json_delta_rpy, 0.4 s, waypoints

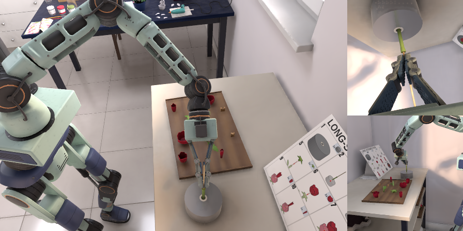R 583 -47 939, 17 -78 -61, 98 22 -1, 3. Base. Camera 624 -424 1629, -19 66 -73, 98 20 -8

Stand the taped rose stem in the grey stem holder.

{"arm": {"position": {"x": -0.1, "y": -0.1, "z": -9.7}, "rotation": {"roll": 0.1, "pitch": 0.0, "yaw": 0.0}, "grip": 0.00}, "base": {"forward": -0.2, "left": -0.1, "turn_left": 0.0}}
